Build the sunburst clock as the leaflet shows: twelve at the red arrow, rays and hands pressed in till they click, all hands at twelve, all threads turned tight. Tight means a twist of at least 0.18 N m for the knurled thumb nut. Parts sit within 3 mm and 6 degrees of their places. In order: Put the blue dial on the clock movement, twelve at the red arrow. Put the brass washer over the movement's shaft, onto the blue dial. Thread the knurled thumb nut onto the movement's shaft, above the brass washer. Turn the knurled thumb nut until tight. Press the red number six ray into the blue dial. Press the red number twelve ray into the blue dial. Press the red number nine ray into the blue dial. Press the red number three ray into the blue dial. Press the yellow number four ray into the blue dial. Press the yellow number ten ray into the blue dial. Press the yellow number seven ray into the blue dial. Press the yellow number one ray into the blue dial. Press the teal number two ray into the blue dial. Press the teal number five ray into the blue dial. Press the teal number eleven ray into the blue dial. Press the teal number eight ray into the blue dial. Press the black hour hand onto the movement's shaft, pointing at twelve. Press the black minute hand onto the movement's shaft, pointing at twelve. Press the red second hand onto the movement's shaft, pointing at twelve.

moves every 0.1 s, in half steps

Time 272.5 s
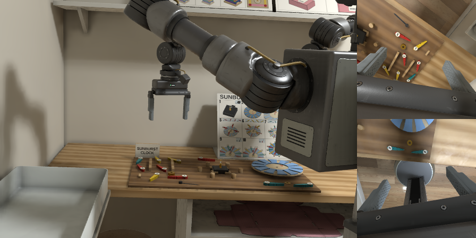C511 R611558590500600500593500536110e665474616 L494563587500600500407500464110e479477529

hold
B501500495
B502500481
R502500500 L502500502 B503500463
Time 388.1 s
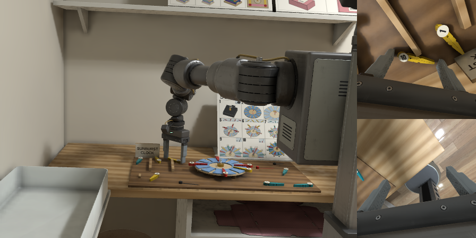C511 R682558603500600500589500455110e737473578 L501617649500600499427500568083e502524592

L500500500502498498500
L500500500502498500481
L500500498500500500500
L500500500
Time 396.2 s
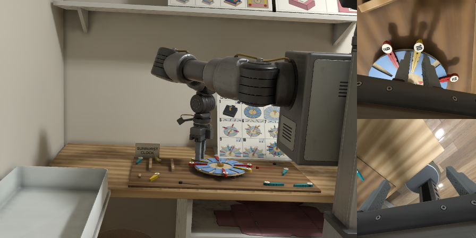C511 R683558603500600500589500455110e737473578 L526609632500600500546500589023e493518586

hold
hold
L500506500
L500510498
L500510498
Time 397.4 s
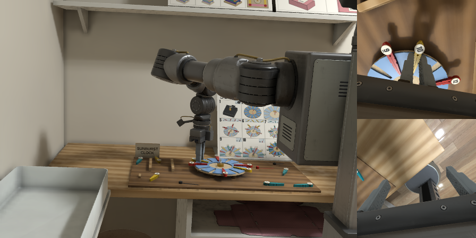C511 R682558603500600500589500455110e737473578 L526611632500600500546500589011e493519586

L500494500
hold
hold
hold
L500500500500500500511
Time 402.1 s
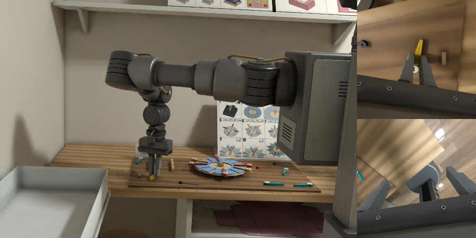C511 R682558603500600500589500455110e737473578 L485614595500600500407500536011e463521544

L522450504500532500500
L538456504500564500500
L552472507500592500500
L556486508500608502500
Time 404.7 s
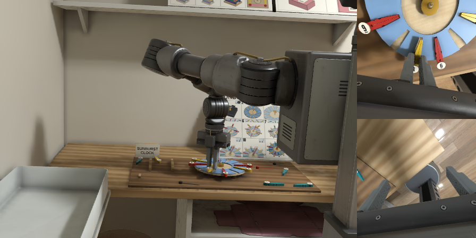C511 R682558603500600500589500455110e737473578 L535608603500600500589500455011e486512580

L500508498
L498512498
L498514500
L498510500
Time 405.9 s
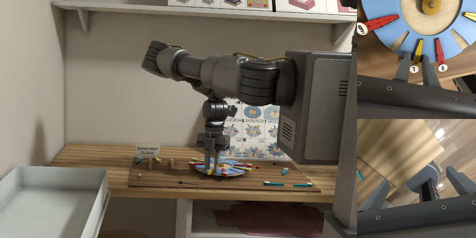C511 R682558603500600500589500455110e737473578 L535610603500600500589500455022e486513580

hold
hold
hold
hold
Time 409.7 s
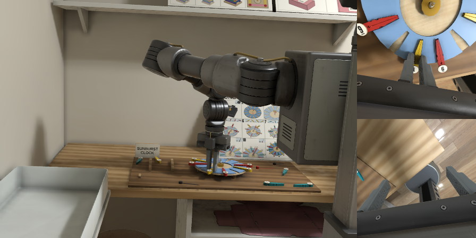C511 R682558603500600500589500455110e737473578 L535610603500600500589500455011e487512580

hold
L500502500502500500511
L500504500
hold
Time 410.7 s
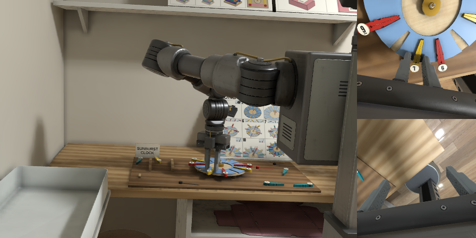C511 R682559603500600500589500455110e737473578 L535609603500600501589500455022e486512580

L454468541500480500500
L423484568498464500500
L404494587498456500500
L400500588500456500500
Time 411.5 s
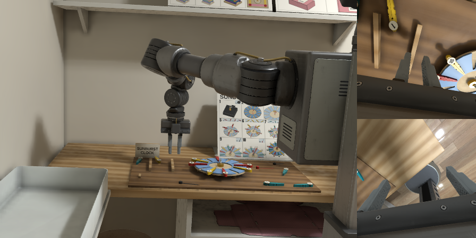C511 R683558602500600500589500455110e737473578 L499605636500600500600500509022e486512579

L408508584500458502500
L418516575500462502500
L447528550502476502500
L478538525
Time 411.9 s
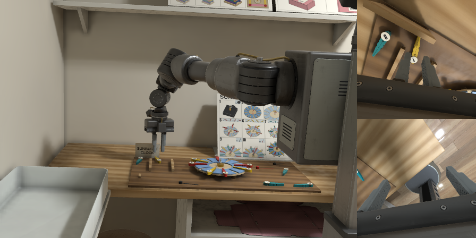C511 R683559603500600500589500455110e737473578 L484609648501600499595500531022e499519591

L493532507
L498516500
hold
hold
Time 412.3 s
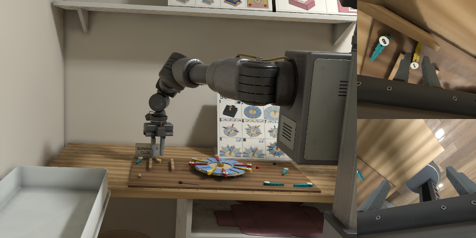C511 R682558603500600500589500455110e737473578 L484612649500600500595500531022e501523592

hold
hold
L500516498
L503530496500498500500
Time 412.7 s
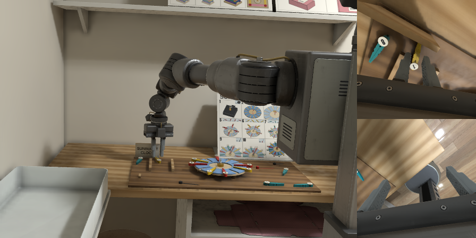C511 R683558603500600500589500455110e737473578 L484614648500600500595500531022e501523592

L503526496
hold
hold
L500498500500500500485
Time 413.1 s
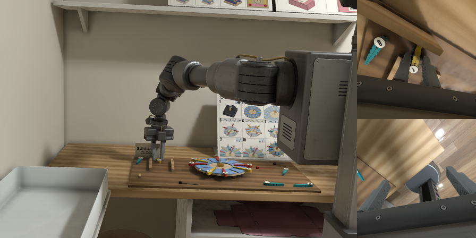C511 R682558603500600500589500455110e737473578 L485616648500600500595500532022e501525592

hold
hold
hold
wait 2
L500482500
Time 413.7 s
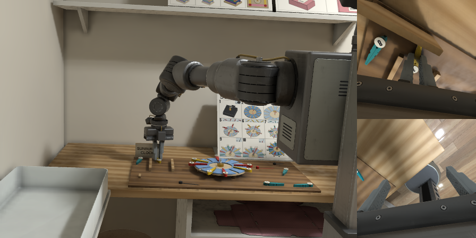C511 R682558603500600500589500455110e737473578 L485616648500600500595500532011e501525592

L502458498
L513428498500494500500
L529414495500480500500
L560430494500446500500
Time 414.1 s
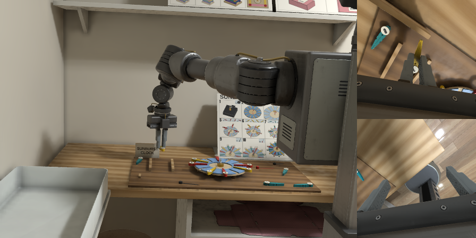C511 R682558603500600500589500455110e737473578 L489602648500600501591500541011e498516590

L589466491498412500500
L607492490498392500500e500500500
L613500491500388498500
L615500489500390498500
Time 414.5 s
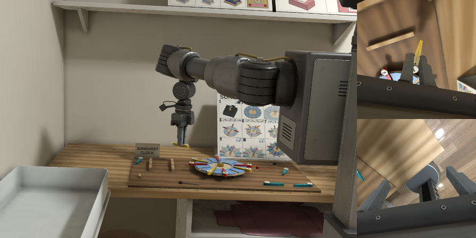C511 R682559603500600500589500455110e737473578 L510599646500600501538500592011e497515589

L610498488500396498500e526498517
L610500488498396500500e537480523
L611498491498394500500e546472526
L613500491500392498500e552472527
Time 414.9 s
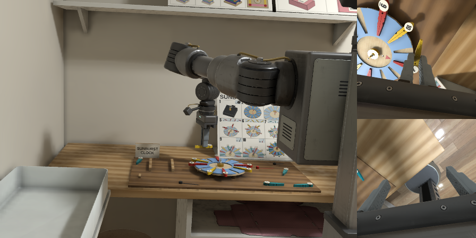C511 R682558603500600500589500455110e737473578 L533599644500600500466500594011e503513593

L612502489500392498500e558478528
L603508489500398498500e558482526
L589522491500408498500e554504526
L560534494500436500500e537522519
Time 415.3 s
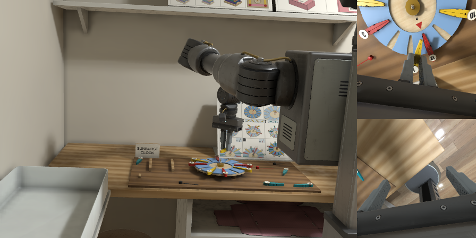C511 R683558603500600500589500455110e737473578 L553602642500600500414499552011e515510598

L531544497e520528512
L510534500500492498500e509524506
L502516500
L498502498500500500500
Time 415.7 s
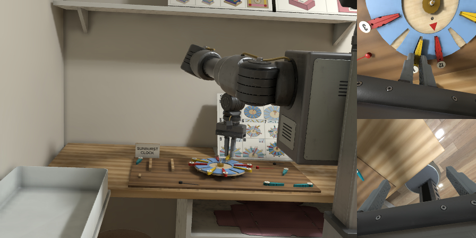C511 R682558603500600500589500455110e737473578 L555608642500600500411500545011e518515600

hold
hold
hold
hold
L500506500
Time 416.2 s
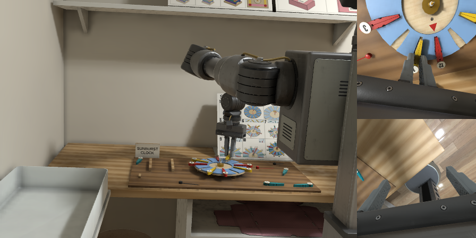C511 R682559603500600500589500455110e737473578 L555608642500600500411500545011e518514600

L500512500
L498516500
L498514502
L500508500
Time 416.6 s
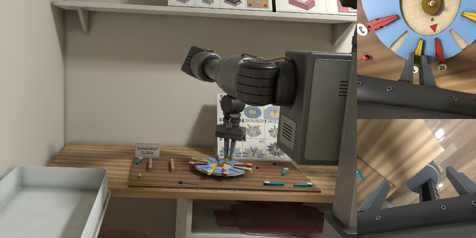C511 R683558603500600500589500455110e737473578 L555610642500600500411500545011e518516600

L500502500500500500511
hold
L500502500
hold
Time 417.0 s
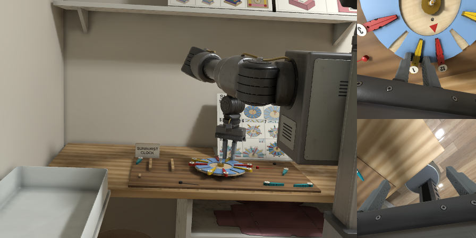C511 R682559603500600500589500455110e737473578 L555611642500600500411500545022e518517600

L500498500
L500492500
L500488500500500500477
L500490500
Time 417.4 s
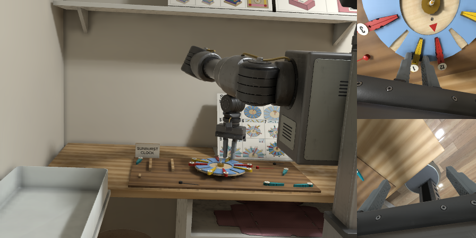C511 R682558603500600500589500455110e737473578 L555609642500600500411500545013e518516600

hold
hold
hold
L500508500
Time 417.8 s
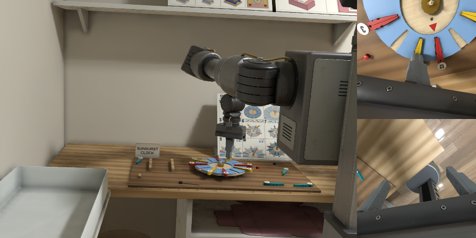C511 R682558603500600500589500455110e737473578 L555609642500600500411500545000e518516600

L500516498
L500520498
L500524498
L500526498
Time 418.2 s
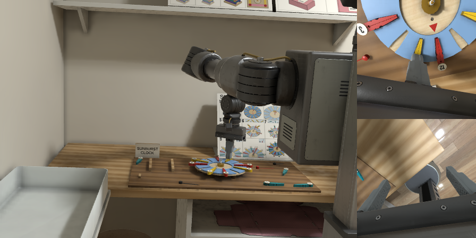C511 R683558602500600500589500455110e737473578 L555610642499600501411499545000e518516600

hold
L500516498
L500510498
L500502498
L500496498498500498523
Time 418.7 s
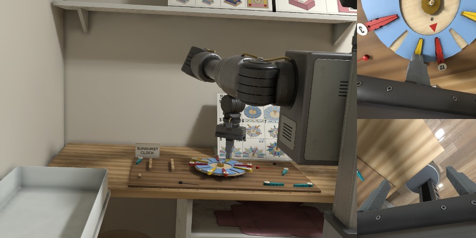C511 R682559603500600500589500455110e737473578 L555610642499600500411499545000e518516600

L500494498
L500496500500500500500
hold
hold
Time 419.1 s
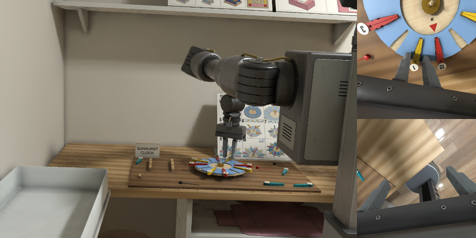C511 R683558602500600500589500455110e737473578 L555609642500600500411500546023e518516600

L500506500
L500510500
L500510500
hold
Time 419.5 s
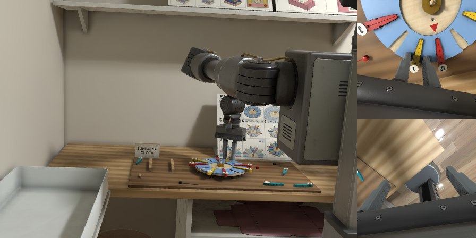C511 R682558603500600500589500455110e737473578 L555611642500600500411500546023e518517600

hold
L500498498500500500484
hold
hold
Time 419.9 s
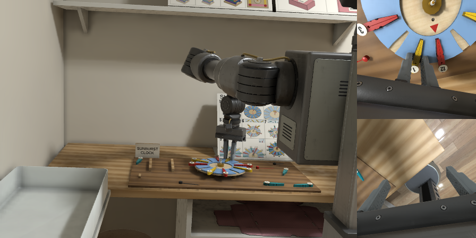C511 R682558603500600500589500455110e737473578 L555611642500600500411500546012e518517600

hold
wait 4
L498498500
L498494500
hold
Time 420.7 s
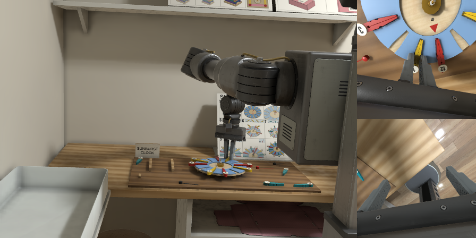C511 R682558603500600500589500455110e737473578 L555610642500600500411500545011e518517600

hold
hold
L500502500500500500511
L500504500
hold
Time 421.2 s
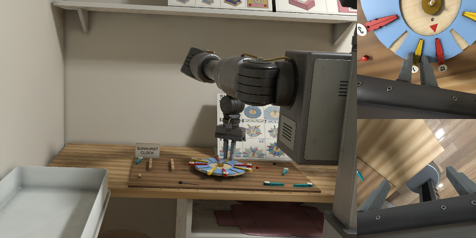C511 R682558603500600500589500455110e737473578 L555611642500600500411500545022e518517600

hold
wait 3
L506482499
L519466495
L560466484e533476510
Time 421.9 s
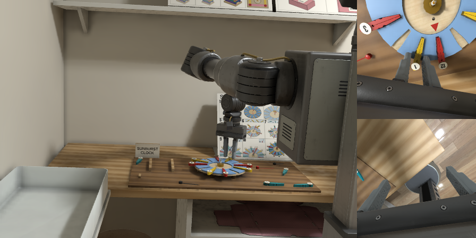C511 R682558603500600500589500455110e737473578 L556608642500600500411500545022e518515600

L600482473500498500500e560488518
L625494467500496500500e581486522
L630500466500496500500e592484520
L630500466500496500500
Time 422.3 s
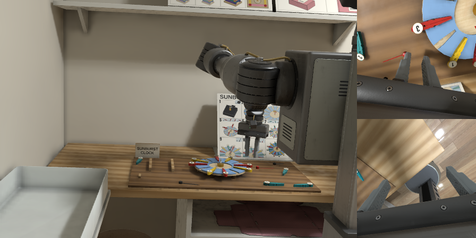C511 R683559603500600500589500455110e737473578 L580605636500600500410500544022e533512604

L626500465
L621506468500498500500
L606516472500498500500
L570530482
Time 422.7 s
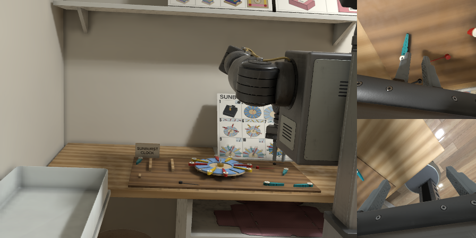C511 R682558603500600500589500455110e737473578 L604607629499600500409500542022e553515606

L528540493
L502530498
L498512500500500498500
hold
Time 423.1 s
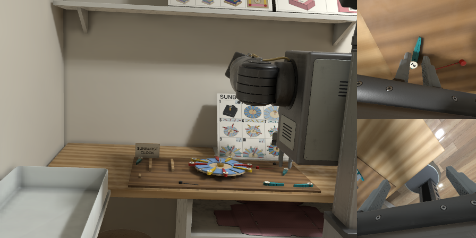C511 R682558603500600500589500455110e737473578 L608612628499600500409500542022e557519606

hold
hold
hold
hold
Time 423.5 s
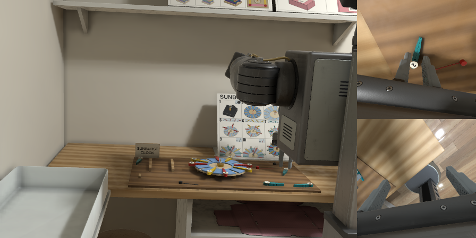C511 R683559603500600500589500455110e737473578 L608612628500600500409500542022e556519606

L498514500
L500528500e506512501
L500524498
hold
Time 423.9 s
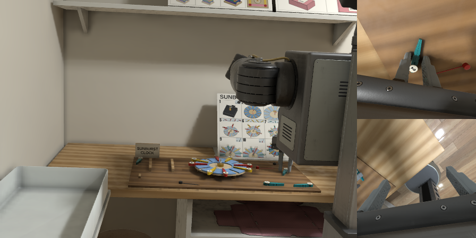C511 R683559603500600500589500455110e737473578 L608616628500600500409500542022e557521606

L500500500
hold
L500500500500498500485
hold
L500500500500500500500
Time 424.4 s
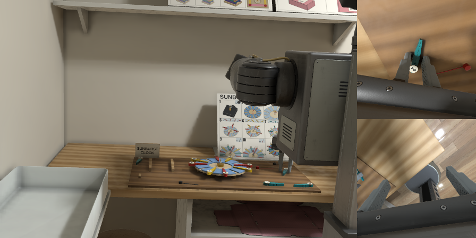C511 R683558603500600500589500455110e737473578 L608616628500600500409500541016e557521606

hold
hold
hold
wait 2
L498484500
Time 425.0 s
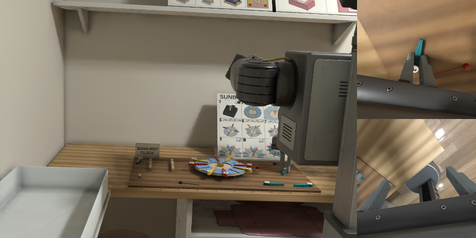C511 R683558603500600500589500455110e737473578 L608616628500600500409500541011e557521606

L494468499500502500500
L471450503500510500500
L442446508500520500500
L410462513500532500500
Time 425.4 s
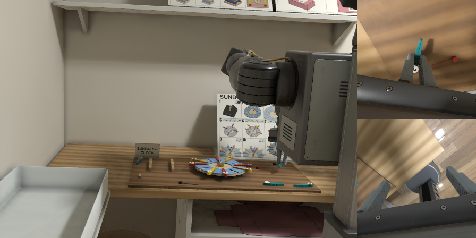C511 R683559603500600500589500455110e737473578 L602608629500600501412500547011e551514606

L394486514498538500500
L386500515498540500500e415476487
L387500517500540500500e416478483
L390500515500542500500e418480480
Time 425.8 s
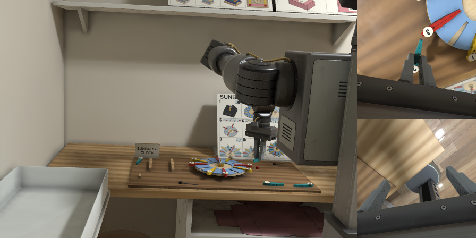C511 R682558603500600500589500455110e737473578 L580606632500600500429500570011e533509604

L400502513500538502500
L423508511500528502500
L454512506500514500500
L481512503500506500500
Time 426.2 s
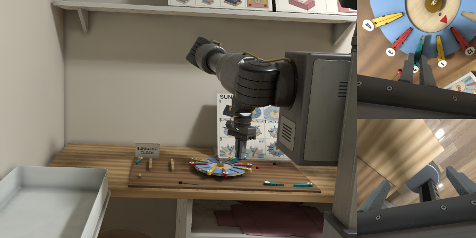C511 R682558603500600500589500455110e737473578 L564607634500600500444500583011e522508601

hold
hold
hold
hold
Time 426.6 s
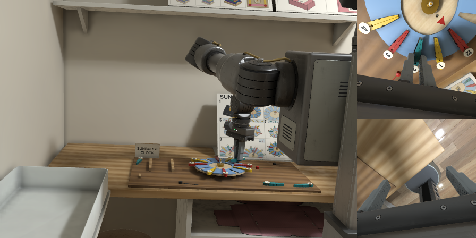C511 R683558603500600500589500455110e737473578 L563608634500600500445500583011e522509601

L500504500
L502510500
L502514500
L502514500
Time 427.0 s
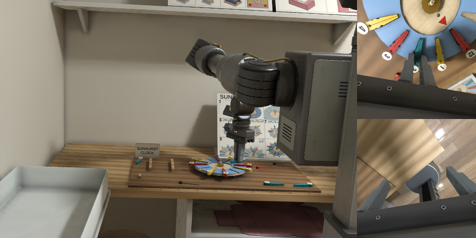C511 R682558603500600500589500455110e737473578 L564610635500600500445500583011e522510601

L500508500
L500502500500500500511
hold
hold
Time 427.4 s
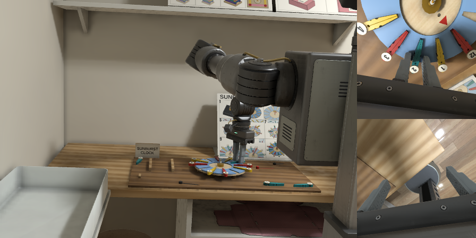C511 R682559603500600500589500455110e737473578 L564611635500600500445500583022e522511601

hold
hold
L498492498
L498488498500500500477
L498488500
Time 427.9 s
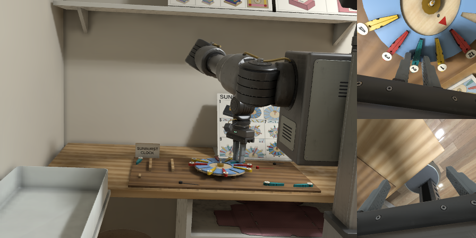C511 R682558603500600500589500455110e737473578 L564610634500600500445500583022e522510601

hold
hold
hold
hold
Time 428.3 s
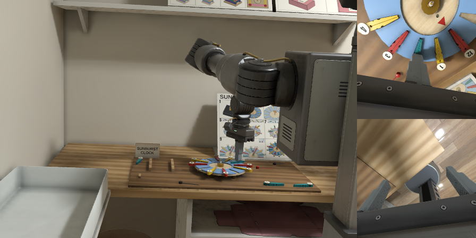C511 R682558603500600500589500455110e737473578 L563609634500600500445500583000e522510601

L500502500
L500508500
L500516500
L500518500
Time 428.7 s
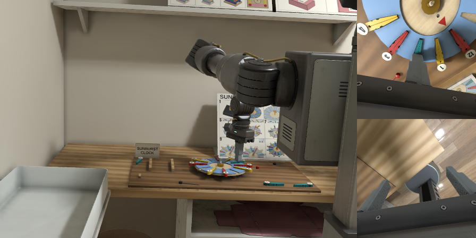C511 R683558602500600500589500455110e737473578 L563610634500600500445500583000e522510601

L500524500
hold
hold
L500516500
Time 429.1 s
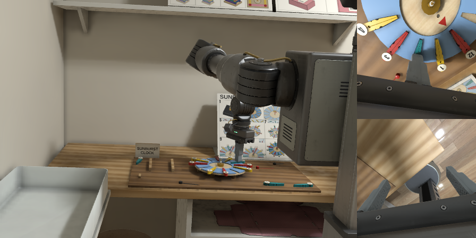C511 R683558602500600500589500455110e737473578 L563610634499600500445500583000e522511601

L500508500
L500502500
L500496500500500498523
L500494500
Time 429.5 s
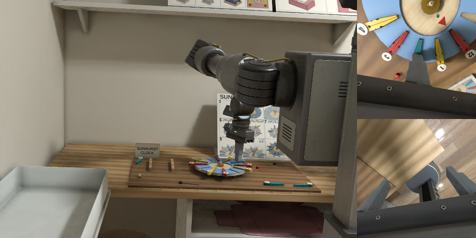C511 R682559603500600500589500455110e737473578 L563610635500600500445500583005e522511601

hold
hold
hold
L500506500
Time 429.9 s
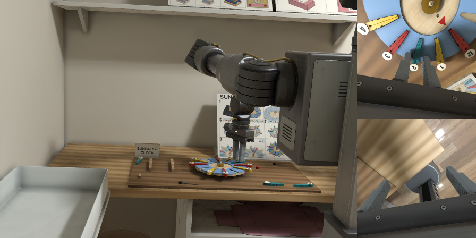C511 R683558603500600500589500455110e737473578 L563609635500600500445500583023e521510601

L500510500
L500510498
hold
hold
L500500500500500500484
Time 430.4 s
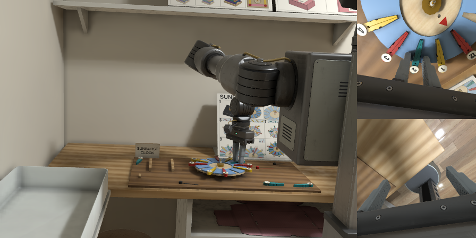C511 R682558603500600500589500455110e737473578 L564611634500600500445500583023e521511601

hold
hold
hold
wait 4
L500496500
